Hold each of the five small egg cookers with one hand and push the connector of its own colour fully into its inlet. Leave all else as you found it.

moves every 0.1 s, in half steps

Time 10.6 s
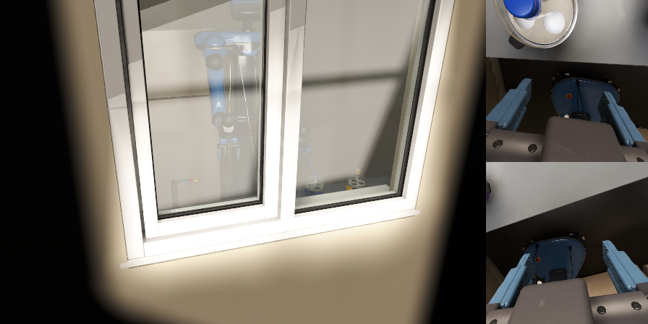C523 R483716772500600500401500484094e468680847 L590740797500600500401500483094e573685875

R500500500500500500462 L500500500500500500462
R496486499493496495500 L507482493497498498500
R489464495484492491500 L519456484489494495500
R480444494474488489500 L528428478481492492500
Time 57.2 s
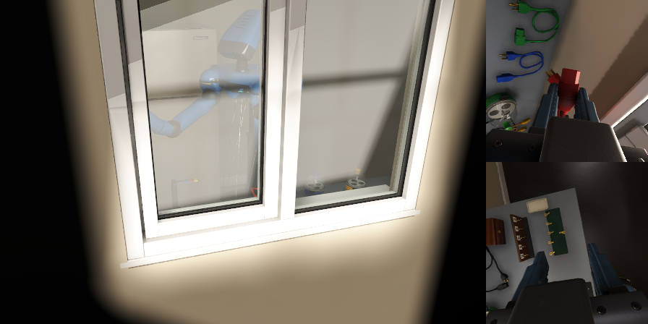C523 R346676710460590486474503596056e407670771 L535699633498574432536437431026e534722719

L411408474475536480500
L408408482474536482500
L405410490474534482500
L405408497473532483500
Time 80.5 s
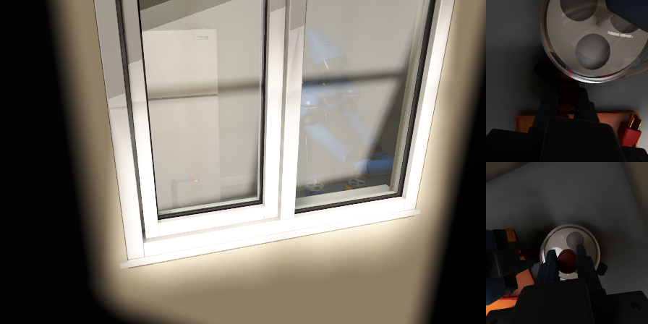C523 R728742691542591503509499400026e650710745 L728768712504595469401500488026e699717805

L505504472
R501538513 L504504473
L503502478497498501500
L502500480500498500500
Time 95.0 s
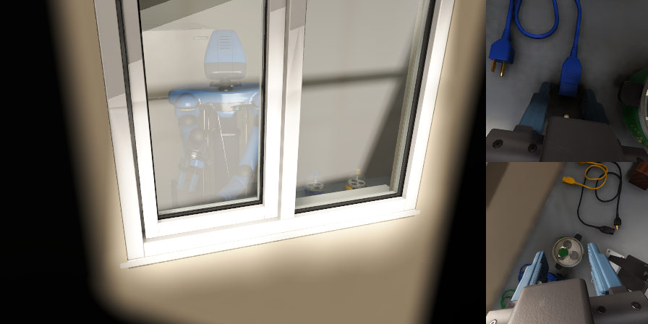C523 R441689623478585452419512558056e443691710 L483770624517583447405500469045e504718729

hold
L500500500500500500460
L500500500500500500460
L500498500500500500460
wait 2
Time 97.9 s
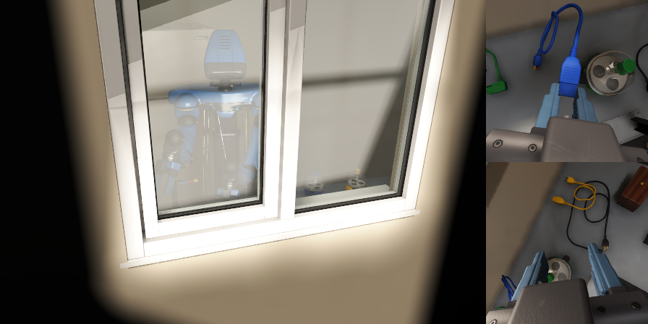C523 R418688616478585452419511558056e429687708 L483724628489582443402499519022e510717726

L487436561477520506500
L480460574470514508500
L482472582469510510500
L490474585470506511500
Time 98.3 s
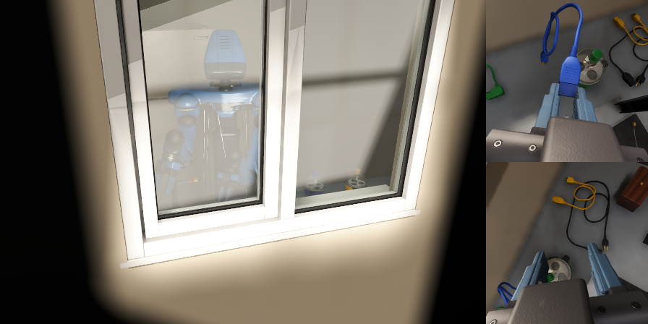C523 R418688617478585452419511558056e429688708 L479713643477568430405500531022e511730737

L494476579473506511500
L499480565480504508500
L501488537489502505500
hold
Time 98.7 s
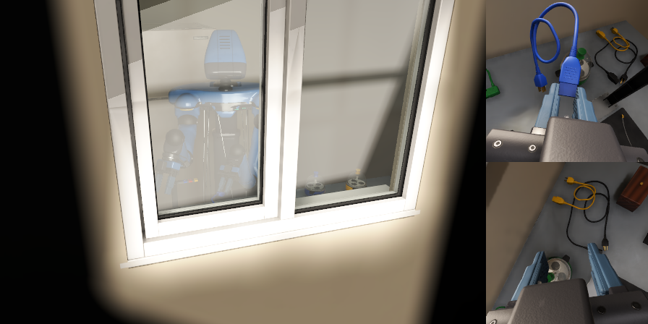C523 R418688617478585452419512558056e429688708 L479709657471555422406499534022e513740747

hold
hold
hold
hold
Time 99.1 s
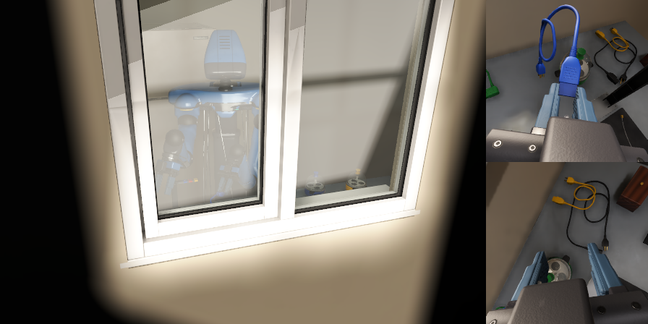C523 R418689616478585452419511558056e429688708 L478709656471556422406499534022e513740747

hold
R499498502
L500498500
hold
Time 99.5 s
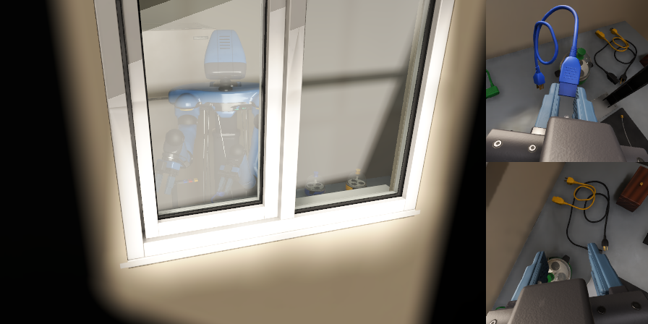C523 R418688617478585452419512558056e429688708 L478709656471556422406499534022e513740747

hold
hold
hold
hold
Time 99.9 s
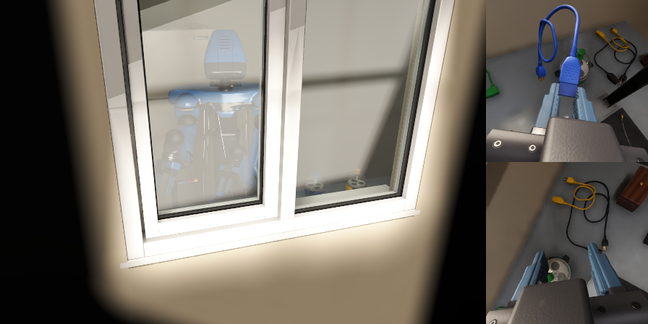C523 R418688617478585452419512558056e429688708 L479709656471556422406499534022e513740747

hold
hold
hold
hold
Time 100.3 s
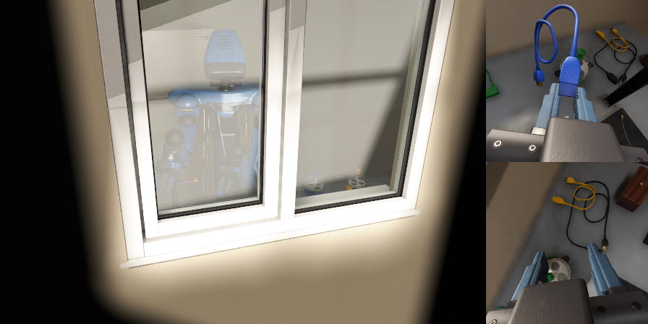C523 R418688617478585452419512558056e429688708 L478709656471556422406499534022e513740747

hold
hold
hold
R499498502 L501496503
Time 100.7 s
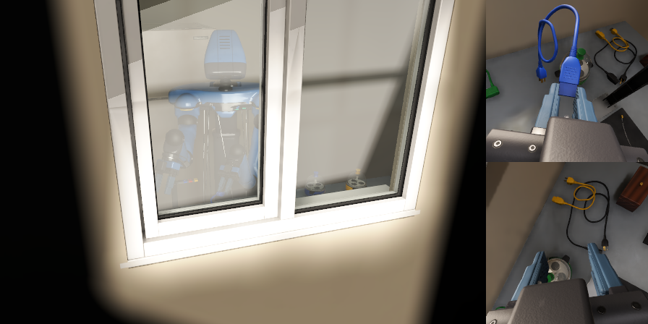C523 R418688617478585452419512558056e429688708 L478709656471556422406499534022e513740747

R499492502e500494500 L501490503e500492500
R501482503e500484500 L500482500e499484502
R501472503e500474500 L500474500e499474502
R502466501e500468500 L499466502e501468503
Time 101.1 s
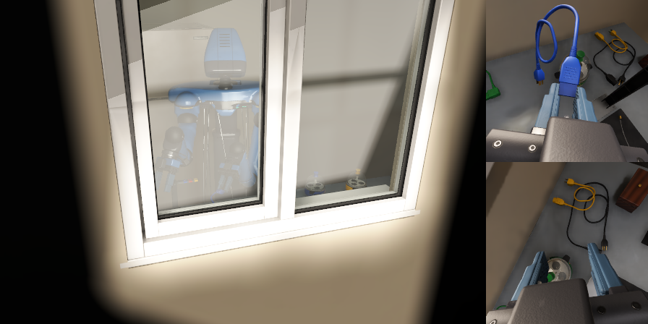C523 R418685617478585452419511558056e429684708 L478705656471556422406499534022e513737747

R500460500e500460500 L501458503e500460500
R500452500e500454500 L502452501e499456497
R499448502e499452497 L500448500e498454496
R499452502e500454500 L500450500e498456496
